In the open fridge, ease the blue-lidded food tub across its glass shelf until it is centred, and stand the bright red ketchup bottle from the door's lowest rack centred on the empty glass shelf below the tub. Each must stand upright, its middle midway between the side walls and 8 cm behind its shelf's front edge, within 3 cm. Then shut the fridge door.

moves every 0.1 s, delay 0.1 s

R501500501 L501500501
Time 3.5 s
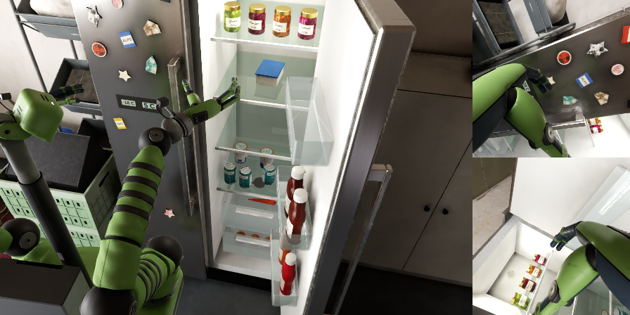C542 R482634480506490599600497493118t515472641i523610644m506610644e437681342 L375661509594490533530475408118t515527641i523390644m506390644e277673389

R503504506499500500500
R508510514497500500500
R515520526495500501500
R521528536493500501500
R525534543492500501500
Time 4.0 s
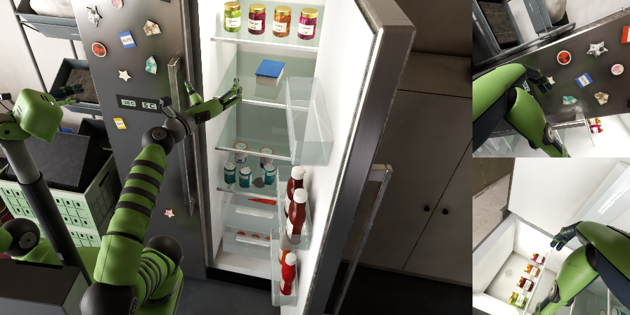C542 R484636483506493600600497493118t515472641i523610644m506610644e437678344 L375661509594490533530475408118t515527641i523390644m506390644e277673389

R526537547491499501500
R527538548491500501500
R526539549491500502500
R525539549491501502500
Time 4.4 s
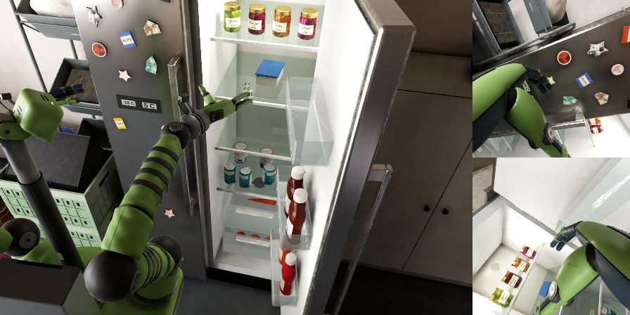C542 R492649498506503600600498494118t515472641i523610644m506610644e439668355 L375661509594490533530475408118t515527641i523390644m506390644e277673389

R524539550491501502500
R523538550491501502500
R522538551492501502500
R520538552492502502500
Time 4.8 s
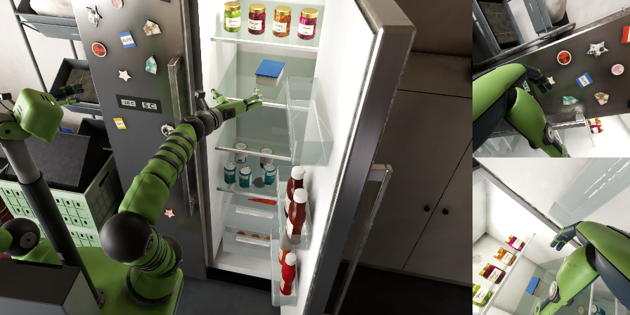C542 R501663515507514599600499493118t515472641i523610644m506610644e445657370 L375661509594490533530475408118t515527641i523390644m506390644e277673389

R519538552492503502500
R518538552492504501500
R517538552493504501500
R517538553493504501500
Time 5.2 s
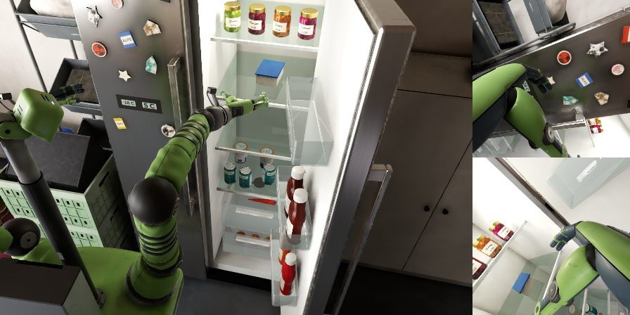C542 R508676532509524597600501491118t515472641i523610644m506610644e458651389 L375661509594490533530475408118t515527641i523390644m506390644e277673389

R516538553493504502500
R515537554493504501500
R515536554493505501500
R514535555493505501500
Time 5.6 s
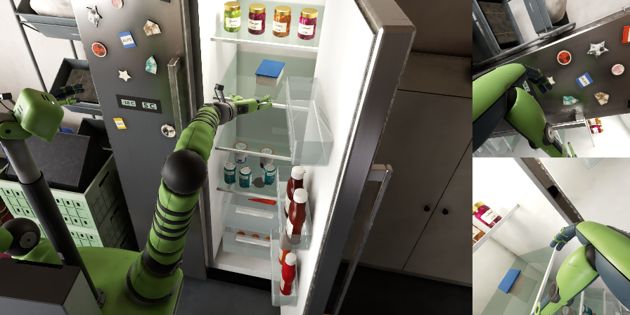C542 R514690550513532594599502486118t515472641i523610644m506610644e473650410 L375661509594490533530475408118t515527641i523390644m506390644e277673389

R515533555494505501500
R515531557494505501500
R515529558494505501500
R515526560494505501500
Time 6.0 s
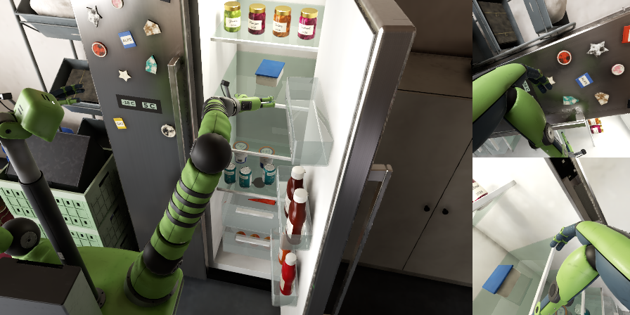C542 R519702569518540590598501480118t515472641i523610644m506610644e486656433 L375662510594490533530475408118t515527641i523390644m506390644e277673389

R515522560494505501500e522536566
R516518560495504500500
R516515559496504500500
R514512552497504500500
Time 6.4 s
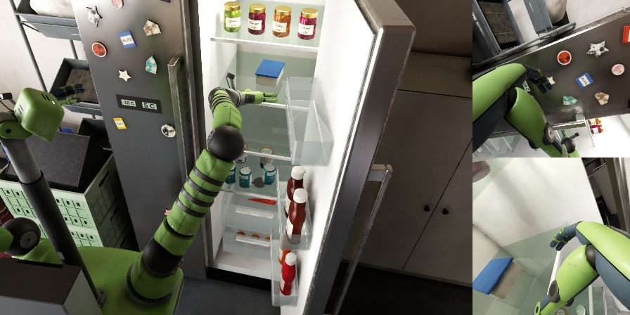C542 R525711590522547585597501474118t515472641i523610644m506610644e494668456 L375662510594490533530475408118t515527641i523390644m506390644e277673389

R511509541498503500500
R507505526499502500500
L499499498
R501499503
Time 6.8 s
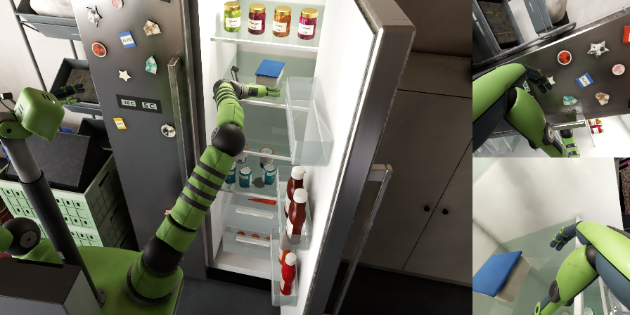C542 R529715605525550583596500471118t515472641i523610644m506610644e495679472 L375662510594490533530475408118t515527641i523390644m506390644e277673389

R499498499500500500500
R499499499
hold
hold
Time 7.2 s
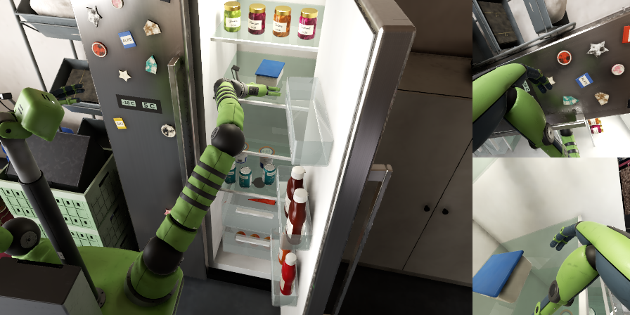C542 R530715606526550583595500470118t515472641i523610644m506610644e495679473 L375662510594490533530475408118t515527641i523390644m506390644e277673389

hold
hold
R500497497
hold
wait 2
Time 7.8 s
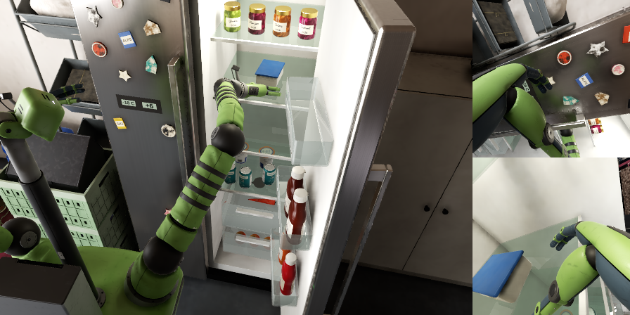C542 R530715606526550583595500470118t515472641i523610644m506610644e495679473 L375662510594490533530475408118t515527641i523390644m506390644e277673389

R499498499
hold
R499499500
R501501509501501500500
R503503519
R505506531502502499500
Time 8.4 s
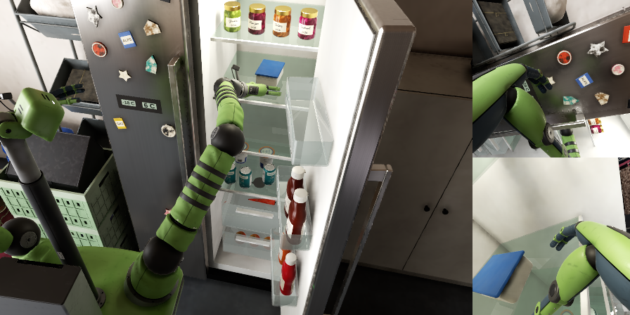C542 R530715608526550583595500470118t515472641i523610644m506610644e494680474 L375662510594490533530475408118t515527641i523390644m506390644e277673389

R506507536502503499500
R506507536503503499500
R505505532
R506502527
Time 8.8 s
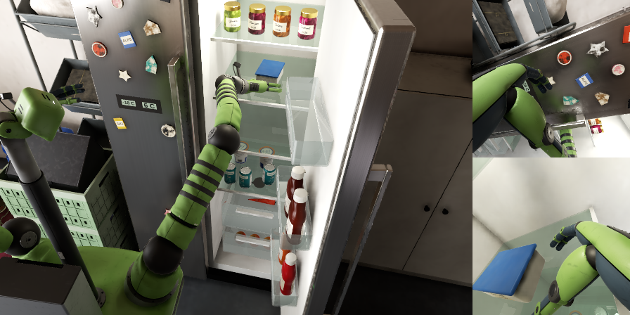C542 R532717620529548583594500467118t515472641i523610644m506610644e491689485 L375662510594490533530475408118t515527641i523390644m506390644e277673389

R507500524
R507499522
R506499519
R504499512
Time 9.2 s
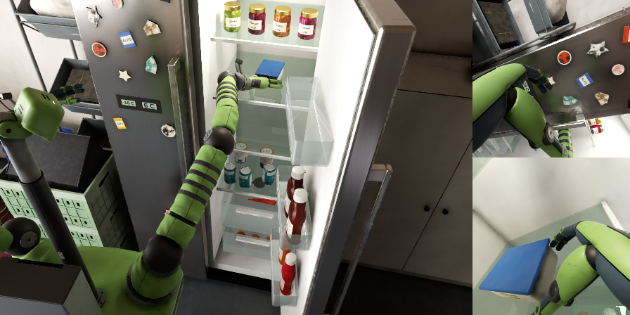C542 R535718629529548583594500467118t515472641i523610644m506610644e487699495 L375662510594490533530475408118t515527641i523390644m506390644e277673389

hold
hold
Rt500503501i500497500m500497500
Rt500504502i500495500m500495500
R500499499i500495500m500495500
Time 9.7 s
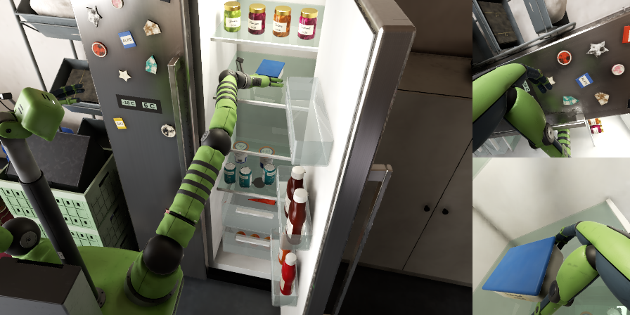C542 R535718631529547583594500467118t515473641i523610644m506610644e484703499 L375662510594490533530475408118t515527641i523390644m506390644e277673389

Rt500507501i500495500m500495500
Rt500505501i500495500m500495500
Rt500505500i500495500m500495500
Rt500505500i500495500m500495500
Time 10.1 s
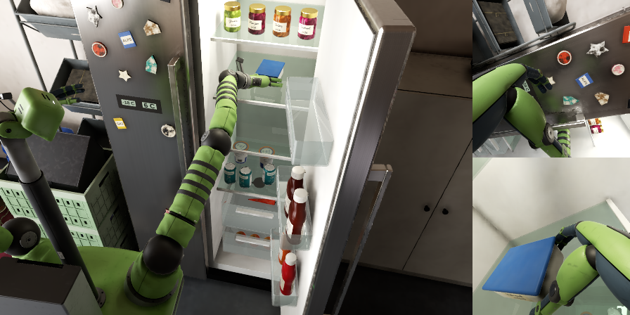C542 R535718631529547583594500467108t515480643i523603644m506603644e484703499 L375662510594490533530475408118t515527641i523390644m506390644e277673389

Ri500501500m500495500
Rt499503502i500502500m500501500
Rt500504500i500502500m500502500
Rt500503499
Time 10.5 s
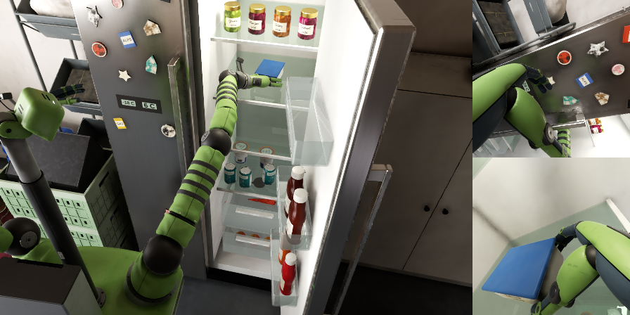C542 R536718631529547583594500467100t515485643i523602644m506599644e484703499 L375662510594490533530475408118t515527641i523390644m506390644e277673389

Rt500501501i500498500m500498500
Rt500505501i500492501m500493500
Rt500511502i500488501m500491500
Rt500513501
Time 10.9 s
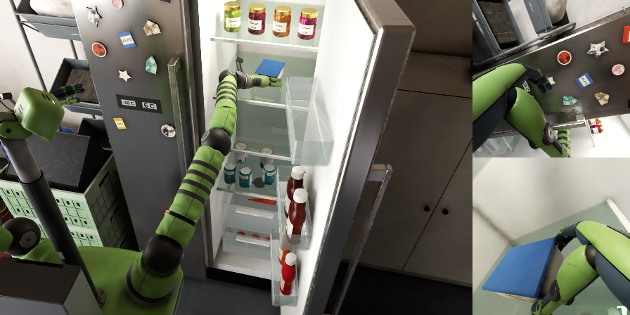C542 R535718631529547583594500467098t515487644i523600644m506600644e484703499 L375662510594490533530475408118t515527641i523390644m506390644e277673389

hold
Ri499492500
hold
Rt501512502m500494500
hold
R499499497
R499498489
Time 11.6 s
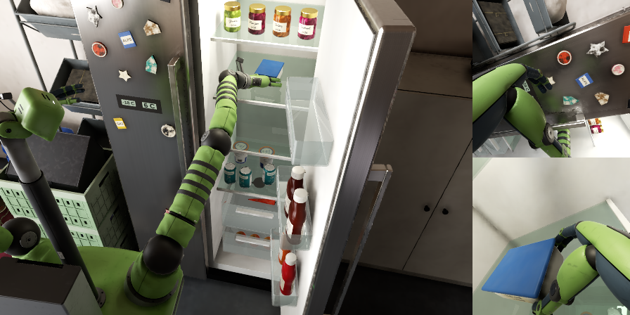C542 R535718631529547583594500467093t515488644i523597644m506597644e484703499 L375662510594490533530475408118t515527641i523390644m506390644e277673389

R498498479500498500500
R496498467500497500500
R495498459500496500500
R494499456500496500500
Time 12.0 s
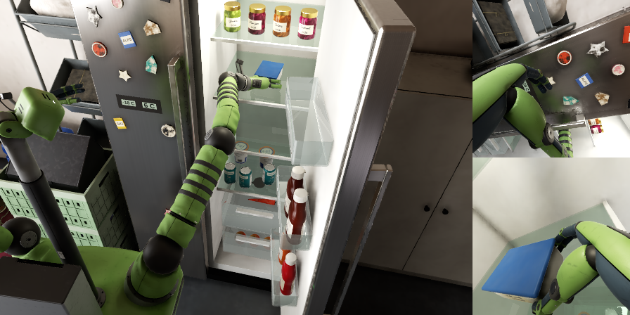C542 R535718626528547584595500468093t515489644i523597644m506597644e489697492 L375662510594490533530475408118t515527641i523390644m506390644e277673389

R494499456500496500500
R494499456500496500500
R494499457500496500500
R495499461499496500500t501513501i500492500m500494499e509476462
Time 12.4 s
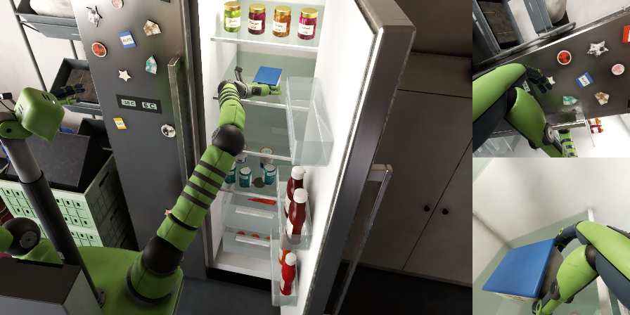C542 R533718612524547585596500473093t515489644i523597644m506597644e495683477 L375662510594490533530475408118t515527641i523390644m506390644e277673389

R496499468499497501500
R497498480
R498498490
hold
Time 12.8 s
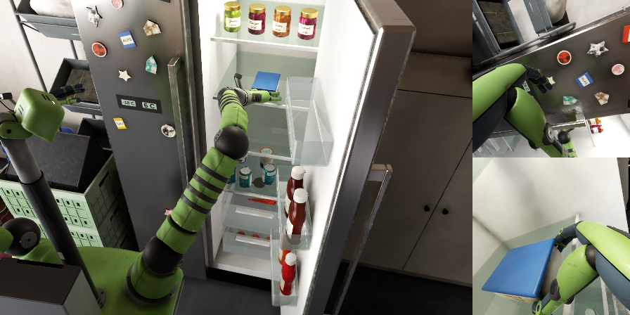C542 R531718601521547586597500476093t515489643i523596644m506597644e497676466 L375662510594490533530475408118t515527641i523390644m506390644e277673389

hold
hold
Rt502516505i499490501m500491500
Rt500505505i500492501m500492500
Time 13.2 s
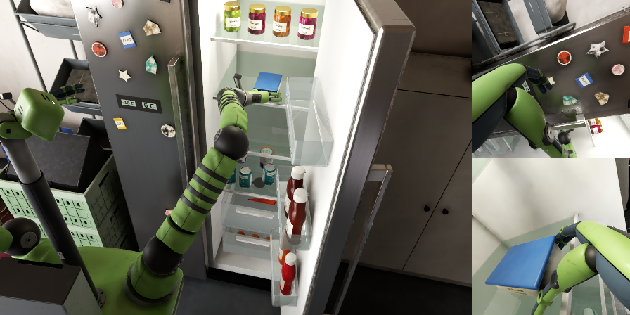C542 R531718600520547586597500477109t514481640i524605643m506605643e497676465 L375662510594490533530475408118t515527641i523390644m506390644e277673389

Rt499499501i500495500m500495500
Rt499493496i500499500m500499500
R498499499t500494496i500502500m500502500
Rt500495497i500503500m500503500
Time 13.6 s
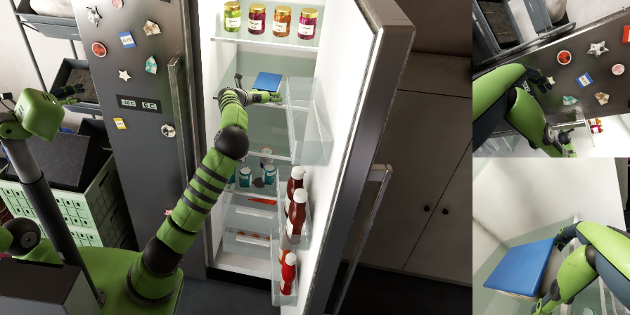C542 R531718600521547586597500476102t514483644i524601643m506601643e497676465 L375662510594490533530475408118t515527641i523390644m506390644e277673389

Rt500493499i500505500m500506500
Rt501493499i500508500m500508500
Rt501494499
hold
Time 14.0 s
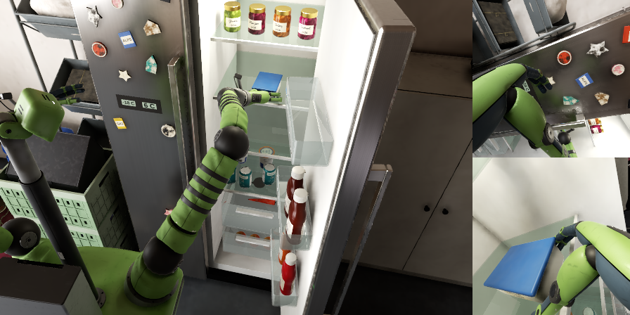C542 R531718600520547586597500477117t514474641i524606644m506607644e497676465 L375662510594490533530475408118t515527641i523390644m506390644e277673389

hold
hold
hold
Rt500501500
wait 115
R498497487
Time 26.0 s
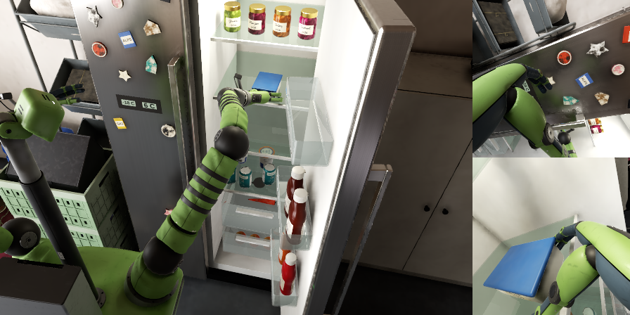C542 R531718600520547586597500477118t515473640i524610644m506610644e497676465 L375662510594490533530475408118t515527641i523390644m506390644e277673389

R496495473
R492492455500502500500
R489493444499506501500t500506502i499497500m500497500
R485497438498512502500t500509502i499495500m500495500
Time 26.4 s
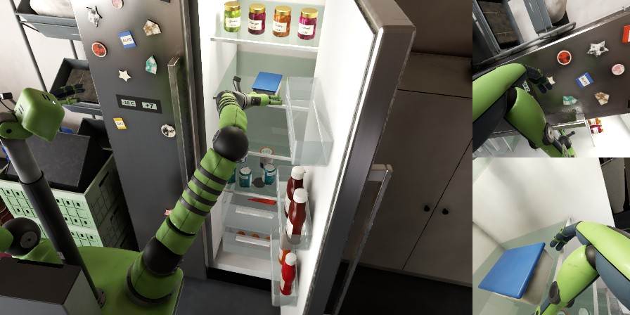C542 R529717591521547586597501476118t515473640i524610644m506610644e497671459 L375661510594490533530475408118t515527641i523390644m506390644e277673389

R483504436497518503500i500495500m500495500
R481512436496521504500i500494500m500495500
R481520437496522505500i500499500m500499500
R482528440496522505500t500504501i500497500m500498500
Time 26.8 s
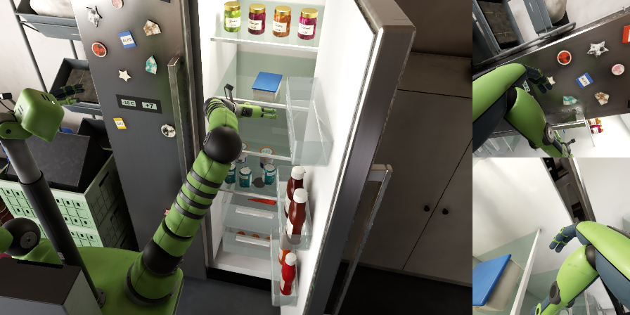C542 R524719569536550579590503457107t515482642i523603644m506604643e492663448 L375662510594490533530475408118t515527641i523390644m506390644e277673389

R484535442496521504500t500500501i500497500m500497500
R485540445496520503500t500499500i500497500
R487544447497519503500e503503505
R488546449497518503500
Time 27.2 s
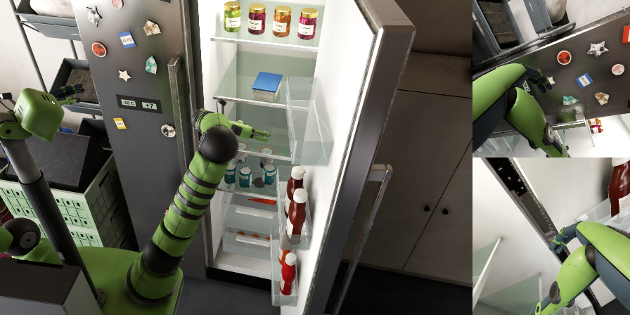C542 R520730549551555566577505437104t515482643i523601644m506601643e489661445 L375661510594490533530475408118t515527641i523390644m506390644e277673389

R490547450498518502500
R492547450498517502500
R493548450498517502500
R495548450498517501500
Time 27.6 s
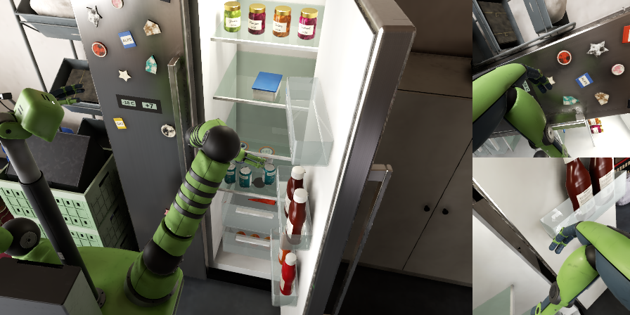C542 R517747532562557554563505422104t515482643i523601644m506601643e491663448 L375662510594490533530475408118t515527641i523390644m506390644e277673389

R497549450498517501500
R499549451498516500500
R501549451498516500500
R503548451499516500500e516521521
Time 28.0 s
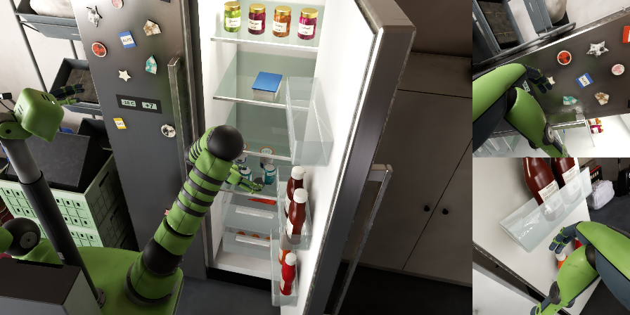C542 R517763514570559540547504412104t515482643i523601644m506601643e493666454 L375662510594490533530475408118t515527641i523390644m506390644e277673389

R505549452499515499500
R507549452499515499500
R509549452499514498500
R511548452499514498500
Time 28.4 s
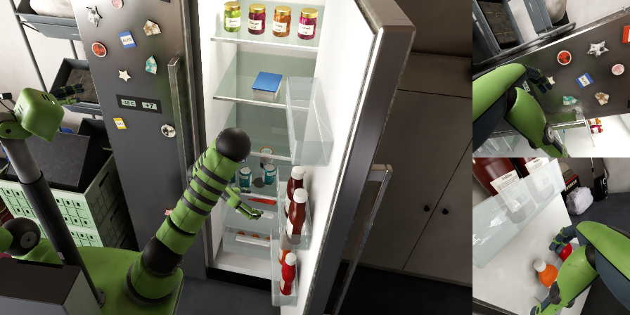C542 R519780497577558526531503405104t515482643i523601644m506601643e499674461 L375662510594490533530475408118t515527641i523390644m506390644e277673389

R513548452499513498500
R515547452499513498500e525537516
R517547452499512497500e527540513
R518546452500512497500e528542510
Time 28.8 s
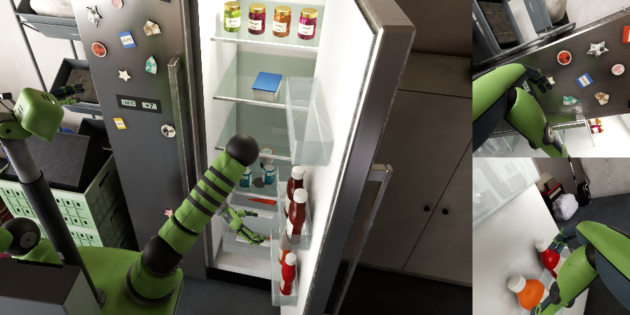C542 R524796480582556513515501401104t515482643i523601644m506601643e506685468 L375661510594490533530475408118t515527641i523390644m506390644e277673389

R520546452500511497500
R520544453500511497500
R520542455499510497500
R517534463499508497500
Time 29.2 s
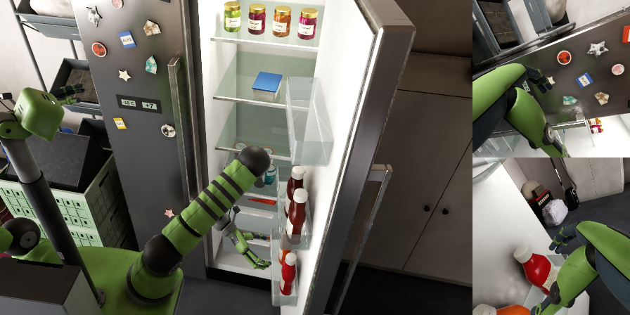C542 R531812464585552502502501400104t515482643i523601644m506601643e515699471 L375662510594490533530475408118t515527641i523390644m506390644e277673389

R514525472500505498500
R508515484500503499500
R503506491
hold
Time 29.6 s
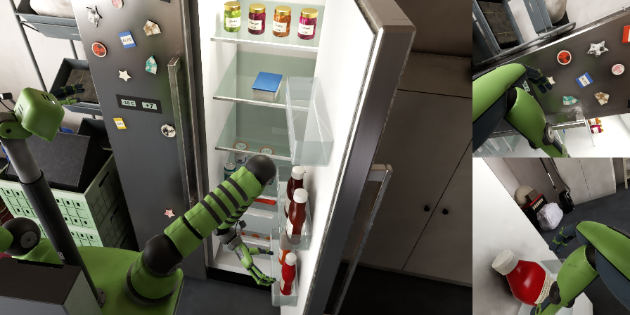C542 R536821454587550497496500400104t515482643i523601644m506601643e520709472 L375661510594490533530475408118t515527641i523390644m506390644e277673389

hold
R500499500
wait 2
R500500500
R500500501
hold
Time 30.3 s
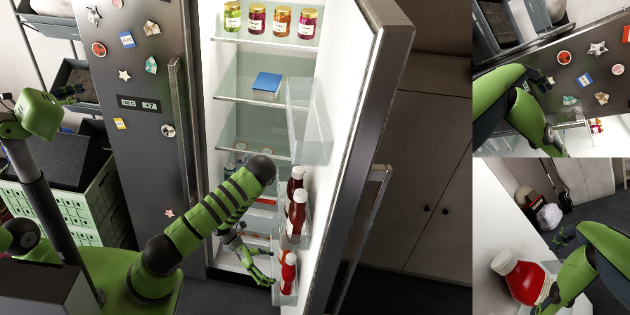C542 R536821454586550496496500400104t515482643i523601644m506601643e521710472 L375662510594490533530475408118t515527641i523390644m506390644e277673389

hold
hold
R508503501e504502496
R517506503500501500500e507503493
R525509503
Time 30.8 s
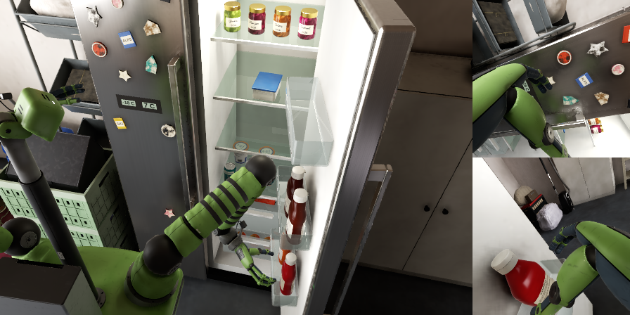C542 R536821454586550496496500400104t515482643i523601644m506601643e521710472 L375662510594490533530475408118t515527641i523390644m506390644e277673389

R526510502500502500500
R524511501
R522511500
R520511499
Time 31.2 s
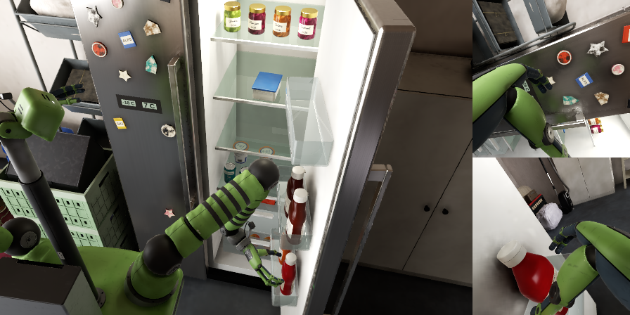C542 R545825455586550495494500400104t515482643i523601644m506601643e523712469 L375662510594490533530475408118t515527641i523390644m506390644e277673389

R518509498
R512506499
hold
hold
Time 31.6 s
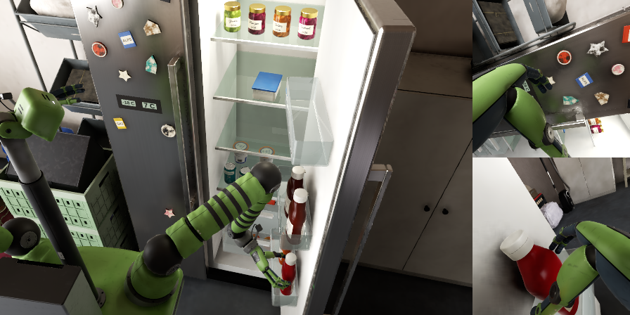C542 R551828455586550495494500400104t515482643i523601644m506601643e525714468 L375662510594490533530475408118t515527641i523390644m506390644e277673389

Rt500503500i500497500m500497500
Rt500504502i500495500m500495500
Rt500506500i500494500m500495500
R500499499i500494500m500495500
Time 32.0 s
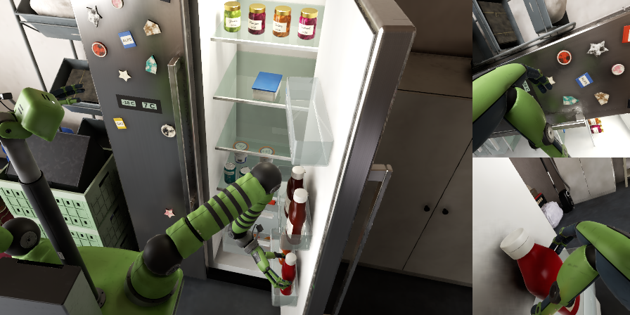C542 R552828455586550495494500400098t515484644i523597644m506597643e525714468 L375661510594490533530475408118t515527641i523390644m506390644e277673389

Rt500505499i500495500m500495500
Ri500495500m500495500
Ri500495500m500495500
Ri500495500m500495500
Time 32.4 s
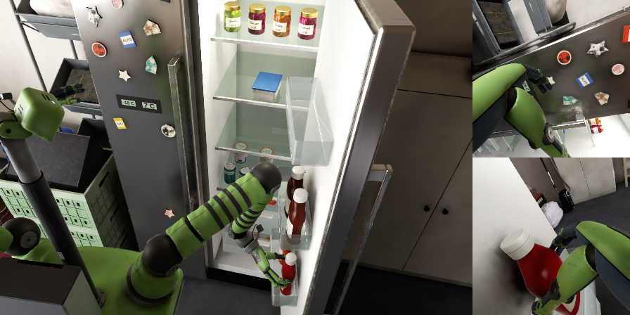C542 R552828455586550495494500400089t515487646i523591644m506591643e525714468 L375662510594490533530475408118t515527641i523390644m506390644e277673389

Rt500502499i501500500m500495500
Rt501507504i500496500m500499500
Rt501515506i499490500m500496500
Rt501523506i499485499m500493499
Rt501523505i499484499m500492499
Ri499483499m500492499
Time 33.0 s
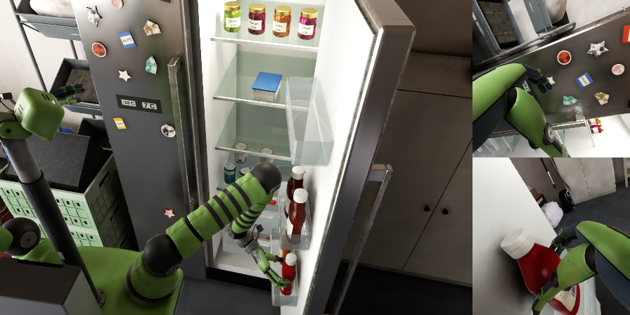C542 R552828455586550495494500400086t515489645i523590644m506590644e525714468 L375662510594490533530475408118t515527641i523390644m506390644e277673389

Rt500520504
Rt500519503
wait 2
R498490499
R496478499
R495462500e492465487
